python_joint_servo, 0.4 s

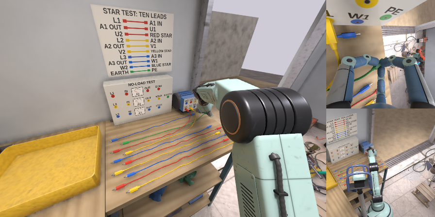R joints 26 16 82 -26 42 115, 557 -353 906, 27 -55 -79, -60 -74 31, 7, tips 0 -13 133, 7 4 132, -12 8 133. Torso joints 40. Base. Head -24 30. Camera 101 173 1307, 79 -35 -51, -41 -91 0
arm.servo_j([0.456, 0.279, 1.432, -0.458, 0.733, 2.005])
arm.gripper.move(0.007)
arm.move_thumb(0.000, -0.013, 0.133)
arm.move_index(0.007, 0.004, 0.132)
arm.move_middle(-0.012, 0.008, 0.133)
torso.move(0.040)
base.move(0.000, 0.000, 0.000)
head.move(-0.420, 0.532)

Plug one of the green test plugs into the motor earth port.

arm.servo_j([0.556, 0.214, 1.519, -0.074, 0.531, 1.355])
arm.gripper.move(0.000)
arm.move_thumb(0.000, -0.010, 0.131)
arm.move_index(0.006, 0.004, 0.132)
arm.move_middle(-0.008, 0.004, 0.130)
head.move(-0.419, 0.532)
